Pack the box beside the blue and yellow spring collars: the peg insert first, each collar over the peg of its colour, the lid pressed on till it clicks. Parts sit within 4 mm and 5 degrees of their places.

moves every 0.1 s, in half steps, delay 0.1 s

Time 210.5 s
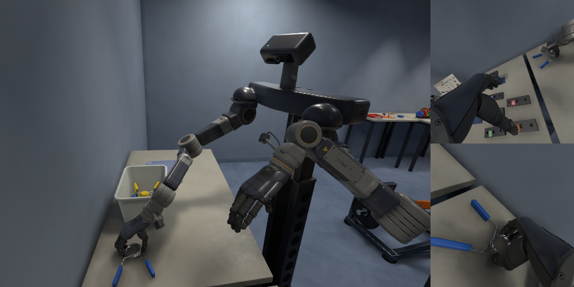C520 R436666410500600500406500466049t516516624i521579625m503580626r487573621l473575609e478594494 L530590369500600500588500548096t515512623i521394624m504394625r487393622l472396602e617579361

R500476502
R506458504
R533454511e485488523
R563458517t501537489m502485496e487496531
R585472522e495508530
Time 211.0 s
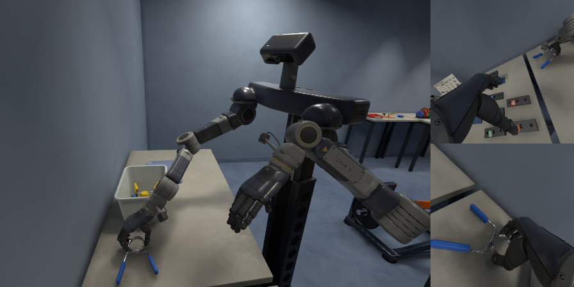C520 R443657411499600500406500466049t516516624i521579626m503580626r487573621l473575609e475592499 L529590369500600500588500548096t515512623i521394624m504394625r487393622l472396602e617579361

R597484526e501516526
R601494525500502500500e507520518
R601498525e511522512
R601502525e514522507
R597504526e516522501
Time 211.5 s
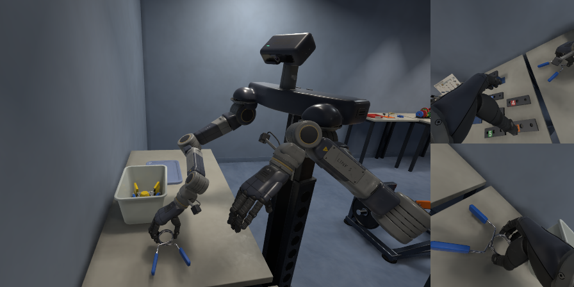C520 R470656418499600500406499467049t516516624i521579626m504580625r487573621l473575609e477598504 L529590369500600500588500548096t515512623i521394624m504394625r487393622l472396602e617579361

R591508524500502498500t500537489e518524497
R583512522e518524493
R573518519e520522493
R561524515e520520493
R547528512e518518495
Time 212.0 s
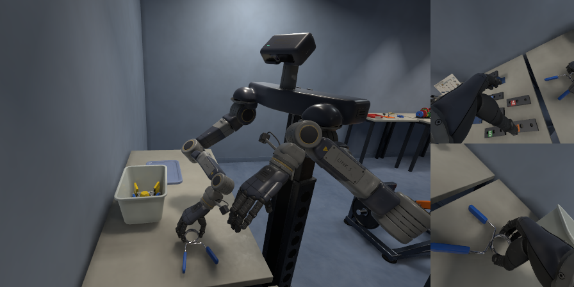C520 R490659423500600500405500468049t515516624i522579626m504580625r487573621l473575609e482603503 L530590369500600500588500548096t515512623i521394624m504394625r487393622l472396602e617579361

R533530511e514516497
R518528507
R508524506
R502514504
hold
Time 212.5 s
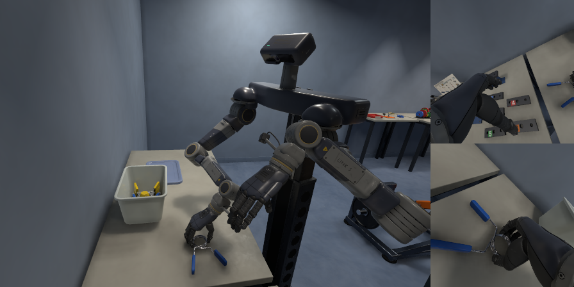C520 R496667424500600500405500468049t515516624i521579626m504580625r487573621l473575609e485607502 L529590369500600500588500548096t515512623i521394624m504394625r487393622l472396602e616579361

R502502502
hold
R502502502500500500500t500528493i499484497m501488497
Rt500510499i500495500m500496500r500499500
Rt500499500i500501500m500501500r500501500l500501500
Rt500498500i500503500m500502500r500502500l500503500
Rt500498500i500504500m500504500r500504500l500504500
Rt500497500i500504500m500505500r500505500l500505500
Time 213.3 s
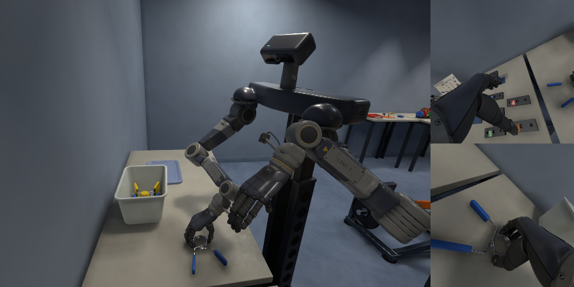C520 R497667424499600500405499468054t515513624i522581626m504582625r487575621l473576609e486607502 L530590369500600500588500548096t515512623i521394624m504394625r487393622l472396602e617579361

Rt500487500i500512500m500513500r500515500l500511500
Rt500482499i499518499m500519499r500517500l500514498
Rt500483498i499517498m501518499l500511498
Rt500495500i499504500m501514499
Rt500502500i500495500r501502500
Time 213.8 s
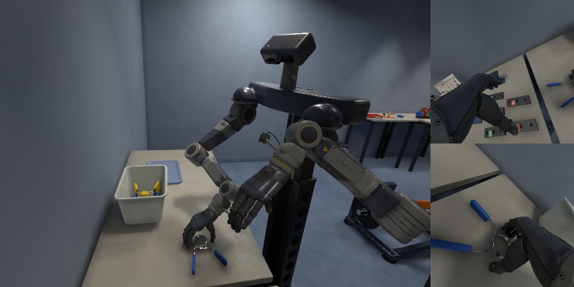C520 R497667424499600500405499468091t515495623i521600625m504602625r487593621l473593608e486608502 L530590369500600500588500548096t515512623i521394624m504394625r487393622l472396602e616579361

Rt500505501m500502500l500502499
Rm500498500
R500498502m499494501
Rm499493501
R500498502m500493501
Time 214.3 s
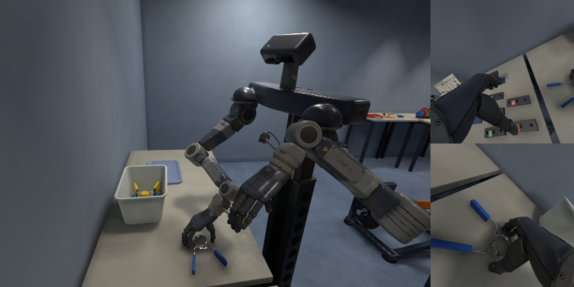C520 R497667424500600500405500468084t515499624i521594625m504603625r488594622l472595607e486607502 L530590369500600500588500548096t515512623i521394624m504394625r487393622l472396602e617579361

Rm500494500
R500498504m500495500
R500492504m500496500
R502468502500496500500
R500444502500490500500e480478501
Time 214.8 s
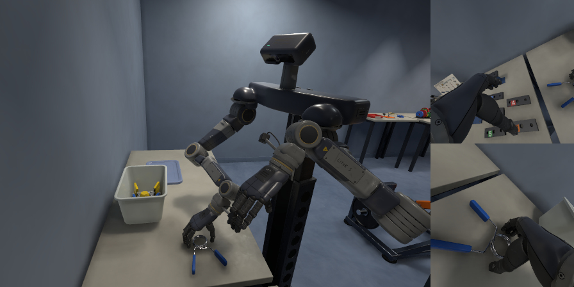C520 R497665424500600500405500468080t515499624i521594625m504595625r488594622l472595607e485607502 L529590369500600500588500548096t515512623i521394624m504394625r487393622l472396602e617579361

R500450504500478500500e474474511
R500468504500468500500e473476523
R500482504500464500500e475476527
R500490502500462500500e475476529
R500494502500462500500e477476529
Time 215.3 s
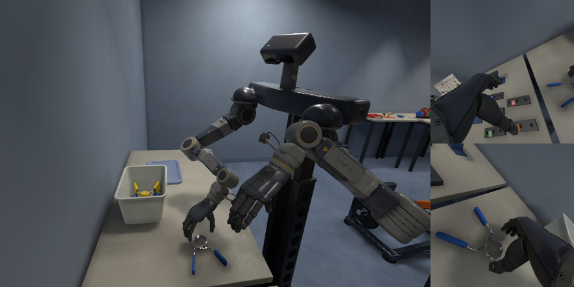C520 R496656424499600500415499447080t515499624i521594625m504594625r488594622l472595607e479601506 L529590369500600500588500548096t515512623i521394624m504394625r487393622l472396602e617579361

R500496504500462500500
R500496504500462500500
R500498504500462498500
R500498504500464498500e479466523
R500496504500464500500
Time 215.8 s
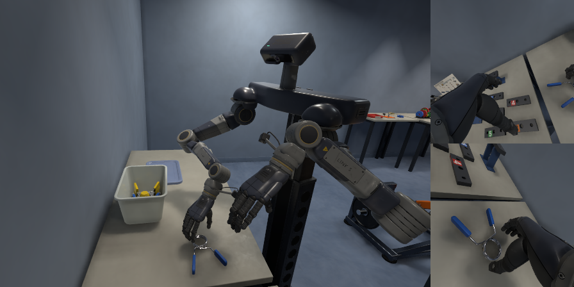C520 R496655424500600500440500420080t515499624i521594625m504594625r488594622l472595607e474594514 L530590369500600500588500548096t515512623i521394624m504394625r487393622l472396602e617579361

R500496502498462500500
R500498502498462500500
R500498504500464500500
R500496504500464500500e480448499
R500496502500462500500
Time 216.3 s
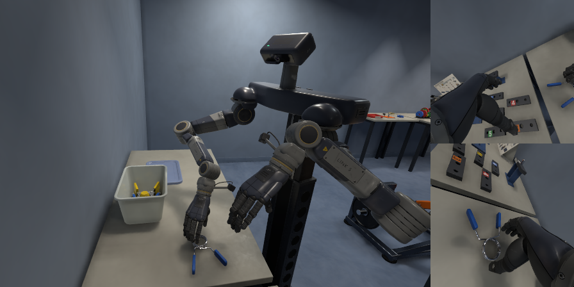C520 R496654425499600500472500404080t515499624i521594625m504594625r488594622l472595607e469584519 L529590369500600500588500548096t515512623i521394624m504394625r487393622l472396602e617579361

R500498502500462498500
R500498504500462498500
R502498504500462500500
R502496504500464500500
R500496502500466500500e498432460
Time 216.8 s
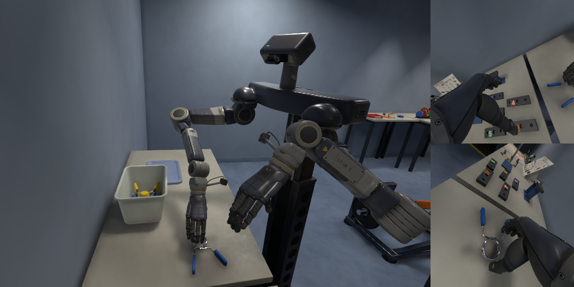C520 R496654425500600500513500401080t515499624i521594625m504594625r488594622l472595607e464562511 L529590369500600500588500548096t515512623i521394624m504394625r487393622l472396602e617579361

R498496502500468500500e501476482
R500498502500468500500e499522516
R502498504500466500500
R504496506500464498500
R504496506500462498500
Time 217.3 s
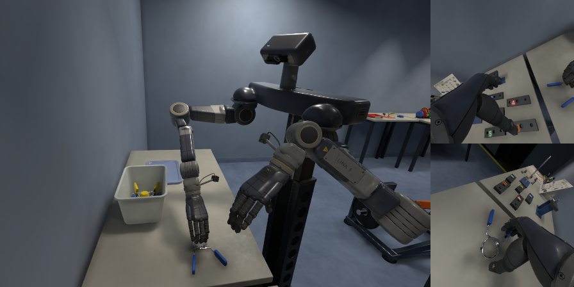C520 R496653425499600500543501410080t515499624i521594625m504594625r488594622l472595607e464567514 L529590369500600500588500548096t515512623i521394624m504394625r487393622l472396602e617579361

R502498504500462500500
R500498502498462500500
R502498502498462500500e505520486
R502498502500462500500
R500496502500462502500
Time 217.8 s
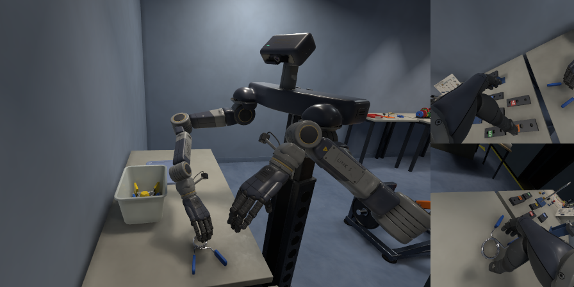C520 R496653425500600500570500428080t515499624i521594625m504594625r488594622l472595607e465574513 L529590369500600500588500548096t515512623i521394624m504394625r487393622l472396602e617579361

R500496504500462502500
R500498504500462500500
R500498504500462500500
R500498502500462500500e506496462
R500498502500462500500
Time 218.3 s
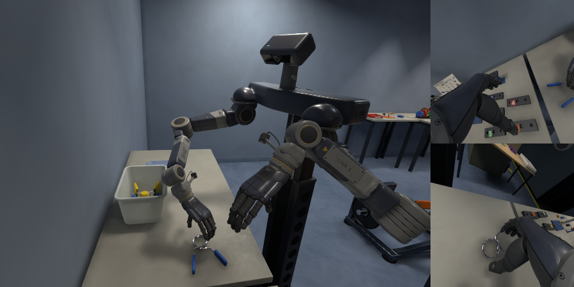C520 R496652426500600500592500462080t515499624i521594625m504594625r488594622l472595607e467577504 L529590369500600500588500548096t515512623i521394624m504394625r487393622l472396602e617579361

R500496502500462500500
R500496504500464500500
R500498504500464502500
R500500504500462502500
R500500504500462500500e514492457
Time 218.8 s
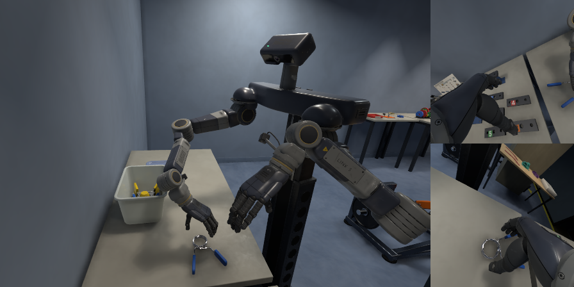C520 R496652426500600500600500498080t515499624i521594625m504594625r488594622l472595607e470577494 L529590369500600500588500548096t515512623i521394624m504394625r487393622l472396602e617579361

R500502504500464500500
R500508502500466500500
R502516502500470500500
R502526504500476500500
R500526504500484502500
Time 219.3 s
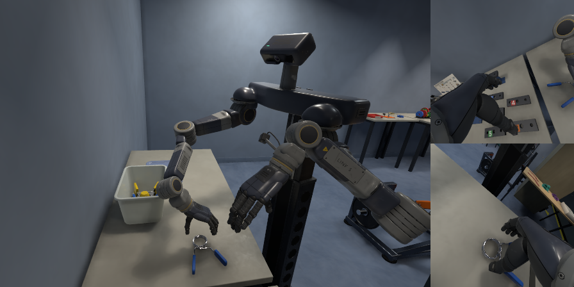C520 R496654426500600500596500527080t515499624i521594625m504594625r488594622l472595607e474577486 L530590369500600500588500548096t515512623i521394624m504394625r487393622l472396602e617579361

R500514504
hold
hold
hold
Re502506500
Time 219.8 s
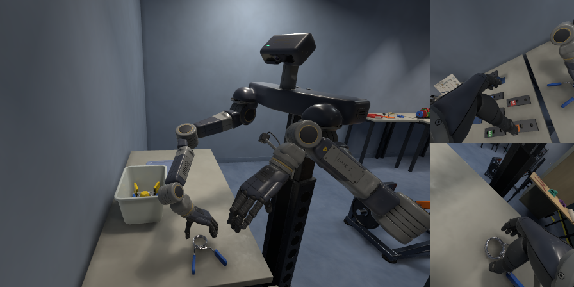C520 R495658426499600500594501534080t515499624i521594625m504594625r488594622l472595607e476579483 L529590369500600500588500548096t515512623i521394624m504394625r487393622l472396602e617579361

Re506524504
Re508532508
Re510534508
Re512536505
hold
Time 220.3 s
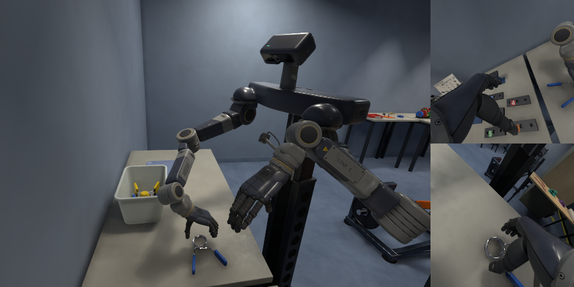C520 R495658426499600500594501534080t515499624i521594625m504594625r488594622l472595607e478587486 L530590369500600500588500548096t515512623i521394624m504394625r487393622l472396602e617579361

hold
R500498502500500500500
hold
hold
R502502502t500501500i500497500m500499500r500499500l500496502
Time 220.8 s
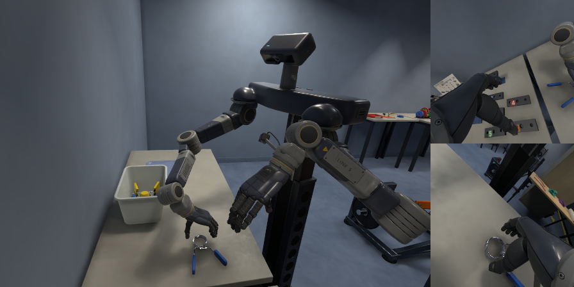C520 R495658426500600500594500534080t515499624i521594625m504594625r488594622l472595607e478587486 L529590369500600500588500548096t515512623i521394624m504394625r487393622l472396602e617579361

R502518504t500505500i500493500m500495500r500495500l500488503
R504536504i500493500m500495500l500489502
R504538502500500498500t500505500i500493500m500495500r500495500
R502530502t500505500i500493500m500495500r500495500l500496500
R500516504t500505500i500494500m500495500r500495500l500495500
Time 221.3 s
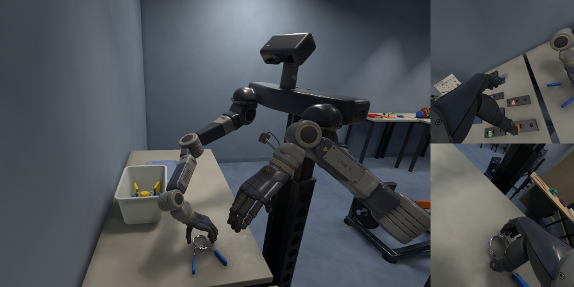C520 R496666426501600500594499534065t515505624i521584625m504588625r488588621l472583609e481591484 L530590369500600500588500548096t515512623i521394624m504394625r487393622l472396602e617579361

Rt500505500i500494500m500495500r500495500l500495500
Rt500505500i500495500m500495500r500495500l500496500
Rt500505500i500495500m500495500r500495500l500495500
Rt500505500i500499500m500495500r500495500l500495500
Rt499500500i500501500m500495500r500495500l500495500
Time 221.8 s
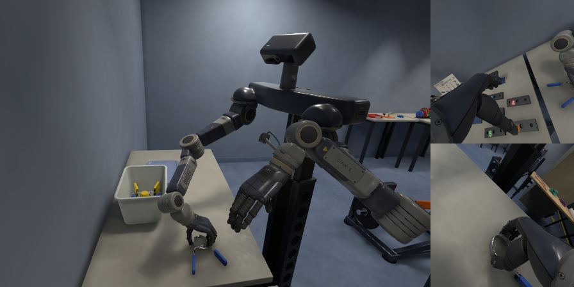C520 R496666426500600500594499534054t515510624i521578625m504581625r488581621l472575609e481591484 L530590369500600500588500548096t515512623i521394624m504394625r487393622l472396602e617579361

Rm500495500r500495500l500495500
Rt500514499i500493500m500497500r500495500l500503500
Rt502529495i500486498m500495498
Rt503540490i499481497m500492498
Rt503537490i499481496m500489497
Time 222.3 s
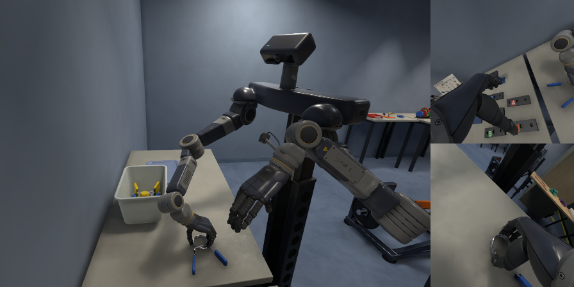C520 R496666426500600500594499534050t516514624i521578625m504579625r488574622l472575609e481591484 L529590369500600500588500548096t515512623i521394624m504394625r487393622l472396602e617579361

Rt503537490i499477495m501486497r500495499l500498500
Rt502536490l500497500
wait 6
R500496502
R500478502
R502454502
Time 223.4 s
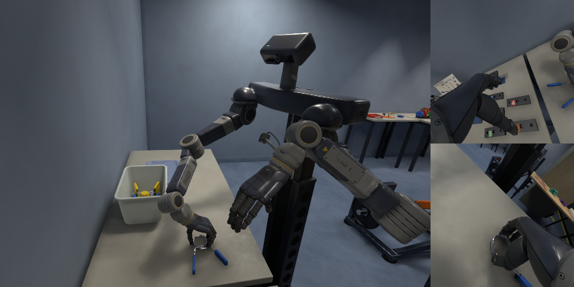C520 R496666426500600500594499534049t516514624i521577625m504579625r488572621l472573609e481591484 L530590369500600500588500548096t515512623i521394624m504394625r487393622l472396602e617579361

R502430502
R500416504
R500418504
R500432502e484470505
R500462502
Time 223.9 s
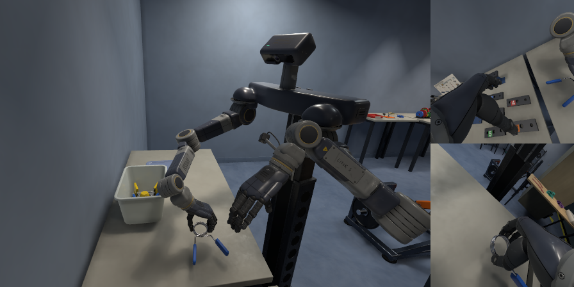C520 R496648426500600500594500534049t516514625i522577625m504579626r487573621l472573609e476585487 L529590369500600500588500548096t515512623i521394624m504394625r487393622l472396602e617579361

R502488504
Rt501538489r501496499
hold
hold
R500498502
R494484504498504500500
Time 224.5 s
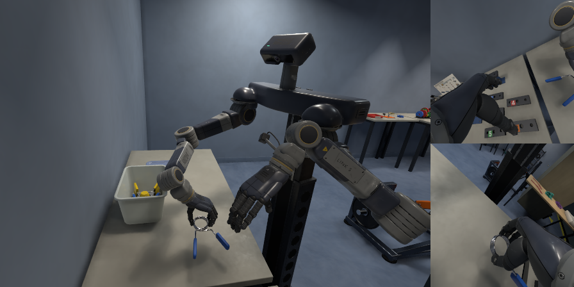C520 R496643426500600501594500534049t516514625i522577625m504579626r487573621l472573609e475583488 L529590369500600500588500548096t515512623i521394624m504394625r487393622l472396602e617579361

R482460511496512500500
R467448520496522500500
R453450528496530498500
R445458533496536498500e477488559
R443464531496538498500e481488561
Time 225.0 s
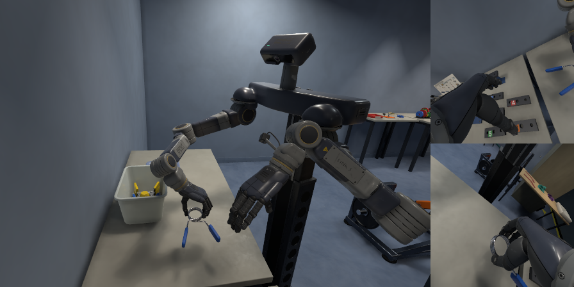C520 R489634429500600498598500519049t516514625i522577625m504579626r487573621l472573609e471581497 L530590369500600500588500548096t515512623i521394624m504394625r487393622l472396602e616579361

R445468529496538500500
R449470528496538500500
R455472526496536500500
R459476524496536500500
R463478522496538502500e496496548
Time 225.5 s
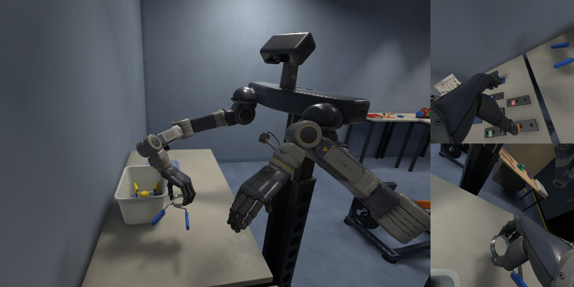C520 R473625437499600495598499479049t516514625i522577625m504579626r487573621l472573609e467579516 L529590369500600500588500548096t515512623i521394624m504394625r487393622l472396602e617579361

R467480520498538502500e498494546
R471480517498536502500e500496540
R473482515496536502500
R475484515496538500500
R477484515498538500500
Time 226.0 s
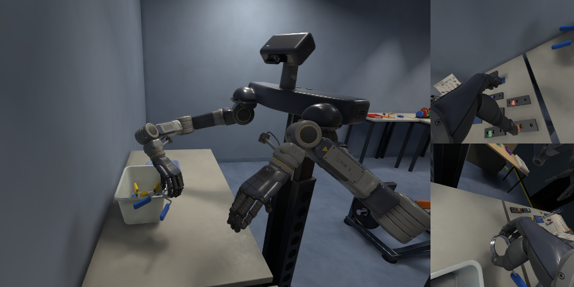C520 R464620441496600494586500449049t516514625i522577625m504579626r487573621l472573609e467579526 L529590369500600500588500548096t515512623i521394624m504394625r487393622l472396602e617579361

R479486515498538502500
R481486513498536502500e506496536
R481486513498536502500t500538489
R480486511498538502500
R482488511498538502500
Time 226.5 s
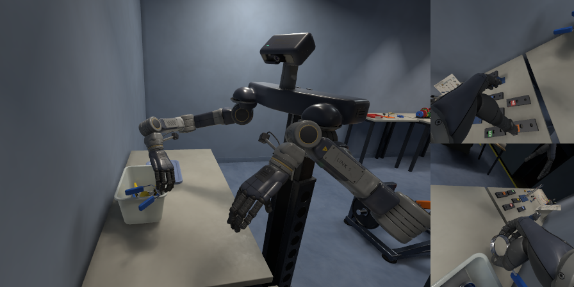C520 R457616445493600494559500419049t516514624i522577625m504579626r487573621l472573609e469579538 L529590369500600500588500548096t515512623i521394624m504394625r487393622l472396602e617579361

R484488511498536502500
R484490511500536502500e505492524
R484490509500538502500e505490524
R486488509498538502500e505490522
R486488509498538502500
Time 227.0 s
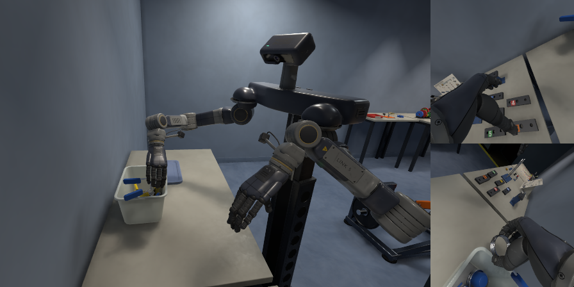C520 R452614447490599497529500404049t515514624i522577625m504579626r487573621l472573609e471578544 L529590369500600500588500548096t515512623i521394624m504394625r487393622l472396602e617579361

R486490509500538502500
R486490509500536502500
R484488509500536502500
R484488509500538502500
R486490509500538502500e498482506
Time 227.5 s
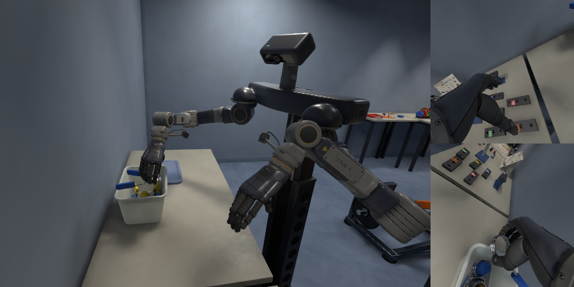C520 R447611449489599501490500401049t515514624i522577625m504579626r487573621l472573609e472575549 L529590369500600500588500548096t515512623i521394624m504394625r487393622l472396602e617579361

R486490509500538502500e496480502
R486488509500538502500e496486498
R486488509500538502500e494486494
R486490509502538502500
R484490509502536502500
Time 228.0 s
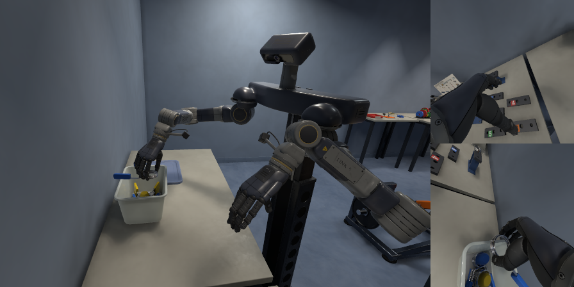C520 R443609451489599505458500409049t515514624i522577625m504579626r487573621l472573609e471571549 L529590369500600500588500548096t515512623i521394624m504394625r487393622l472396602e617579361

R484488509500536502500
R486488509500538502500
R486490509502538502500
R486490509502538502500e489484476
R484490509502538502500e489482476
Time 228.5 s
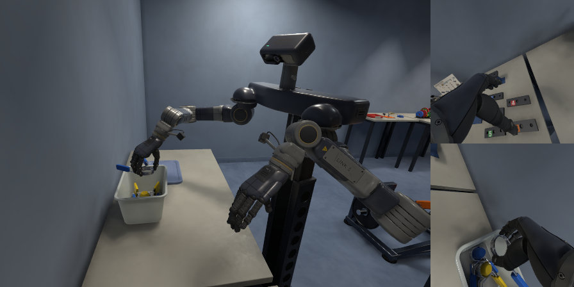C520 R439606454490599510428500430049t515514624i522577625m504579626r487573621l472573609e469569545 L529590369500600500588500548096t515512623i521394624m504394625r487393622l472396602e617579361

R484490509502538502500e489486474
R486494509502538502500e489488470
R484496509502536502500e491492470
R484506509502536500500t502538489i498478495m500486496r502495499e490494466
R486518509500536500500
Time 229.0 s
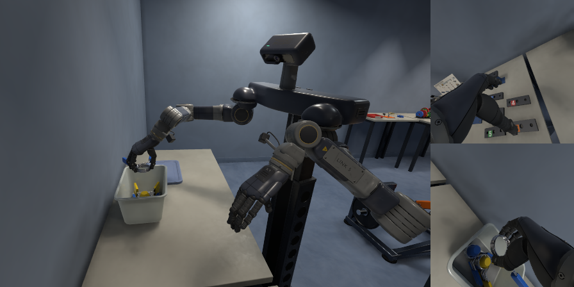C520 R434605456494599514408500461049t515514624i522577625m504579626r487573621l472573609e466565538 L529590369500600500588500548096t515512623i521394624m504394625r487393622l472396602e617579361

R490532506500528502500
R494544504502518502500
R498538504502508500500
R500518504
hold
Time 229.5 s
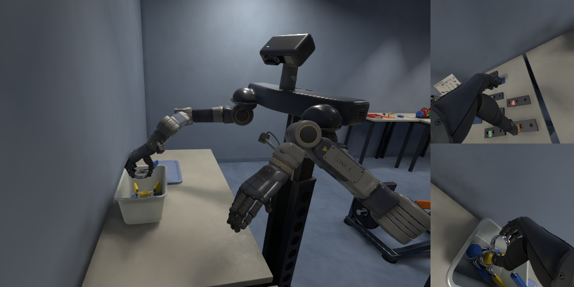C520 R431614457497599515402500482049t515514624i521577625m504579625r488574622l472573609e465569533 L529590369500600500588500548096t515512623i521394624m504394625r487393622l472396602e616580360

hold
hold
R504530500e502508496
R504564500500502500500e506528498
R502580502498502500500e510542500
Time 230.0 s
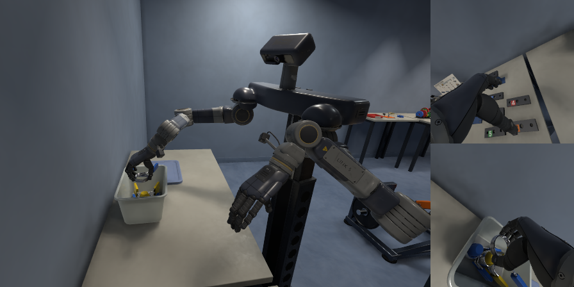C520 R431619457497599515402500482049t515514624i521577625m504579625r488574622l472573609e466570533 L529590369500600500588500548096t515512623i521394624m504394625r487393622l472396602e616579361

R502582502498500500500e510540500
R502576502e510534498
R502568502e510532496
R502558502e508526496
R502552502
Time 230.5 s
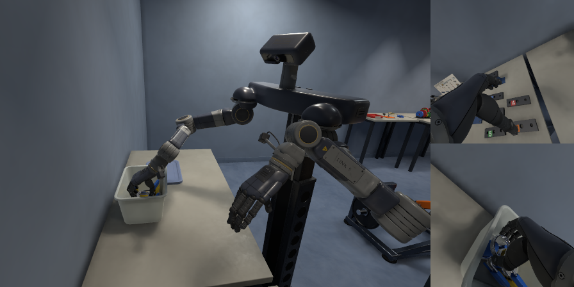C520 R431641457498599514402500483049t515514624i521577625m503579625r488574622l472573609e469581533 L529590369500600500588500548096t515512623i521394624m504394625r487393622l472396602e617579361

R502544502
R500536502
R502528502
R502520502
R502508502r501496500
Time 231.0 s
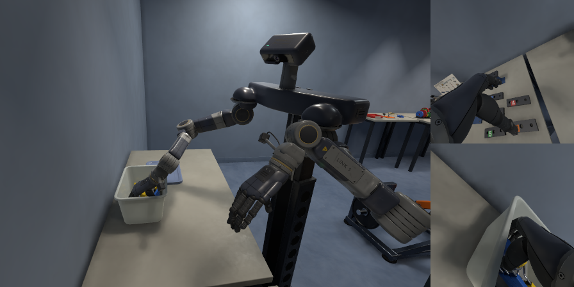C520 R432652457498599514402500483049t515514625i521577625m503579625r488574622l472573609e471587532 L529590369500600500588500548096t515512623i521394624m504394625r487393622l472396602e617579361

hold
hold
R500500502t500520497i500489499m501493499r500497499
Rt501500500i500499500m500499500r500500499
Rt500499500i500501500m500501500r500501500l500502500
Rt500498500i500503500m500503500r500503500l500503500
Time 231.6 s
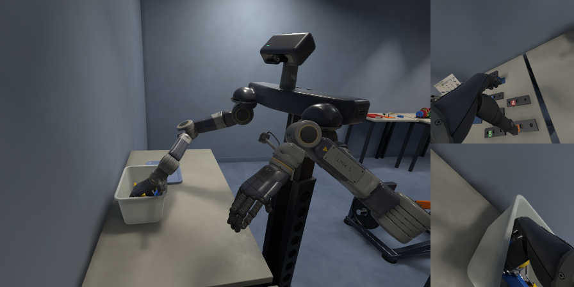C520 R431653457497599514402500483050t516513625i521577626m504579626r488574622l472573609e471587532 L529590369500600500588500548096t515512623i521394624m504394625r487393622l472396602e617579361

Rt500498500i500504500m500504500r500504500l500505500
Rt500493500i500508500m500508500r500510500l500512500
Rt500487500i500515500m500515500r500516500l500518498
Rt499482499i500521499m500521499r500520500l500520495
Rt499482498i500516499m501518499r500519500l500516494
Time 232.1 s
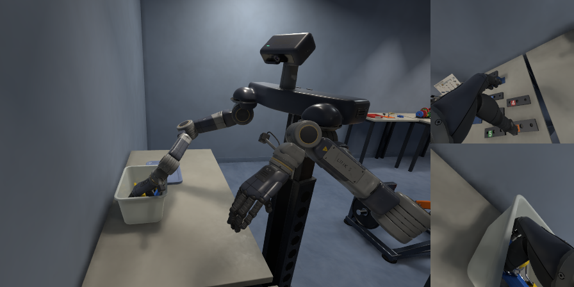C520 R431653457497599514402500483069t516505625i521587626m503589626r488585622l472587609e471587532 L529590369500600500588500548096t515512623i521394624m504394625r487393622l472396602e617579361

Rt500489498l500510495
R502498502i500504499r499508499l500506497
hold
hold
Rr500501500
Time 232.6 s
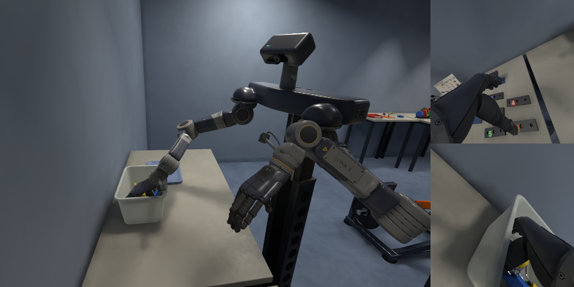C520 R431653457497599514402500483096t515487623i521605624m504607625r487606621l472604602e471587532 L529590369500600500588500548096t515512623i521394624m504394625r487393622l472396602e617579361

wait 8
R500498502
R500496502
hold
hold
R502484502
R502462502e492480504
